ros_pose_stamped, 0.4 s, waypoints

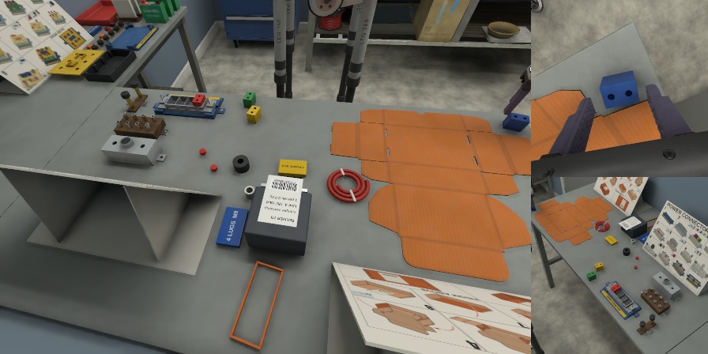R 530 534 51, 0 -1 -100, 27 96 -1, 58. Base. Camera 1146 6 524, -57 -16 -81, -18 98 -7
pose: {position: {x: 0.5304, y: 0.5339, z: 0.0515}, orientation: {x: 0.135, y: 0.991, z: -0.003, w: 0.000}}
gripper: {position: 0.0581}
base: {forward: 0.0000, left: 0.0000, turn_left: 0.000}

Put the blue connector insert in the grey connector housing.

pose: {position: {x: 0.5291, y: 0.5358, z: 0.0346}, orientation: {x: 0.135, y: 0.991, z: -0.003, w: 0.000}}
base: {forward: -0.0001, left: -0.0002, turn_left: 0.000}
